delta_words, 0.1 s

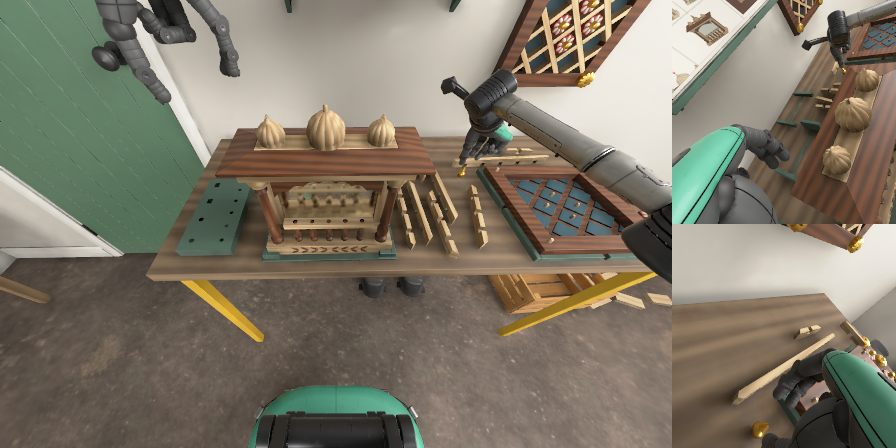R 362 358 522, 1 100 8, 85 -5 52, 33, tips 15 23 124, 24 71 125, 6 71 125, -10 40 66, -21 39 59. L -165 96 300, 11 99 -2, -62 5 -78, 72, tips 15 -3 124, 24 -90 125, 6 -91 125, -10 -41 66, -21 -39 59. Base. Head 0 38. Camera 424, 0 78 63, 100 0 0

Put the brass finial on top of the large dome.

R down 1 near 1 open 1t500500500i500500500m500500500r500500499l500500500 L right 0 close 1t500500500i500500500m500500500r500500500l500499499 E501500
